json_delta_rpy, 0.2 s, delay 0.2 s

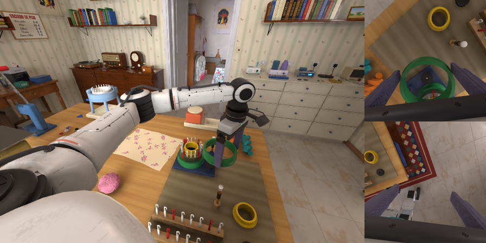R 433 -251 384, 0 0 -100, 0 -100 0, 128. L 545 237 171, 1 0 -100, -100 -1 -1, 124. Base. Head 46 32. Camera 133 64 573, 59 61 -52, 72 -70 0

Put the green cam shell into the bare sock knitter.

{"left": {"position": {"x": -36.4, "y": 44.8, "z": 0.6}, "rotation": {"roll": 0.0, "pitch": 0.0, "yaw": 8.3}, "grip": 0.94}}
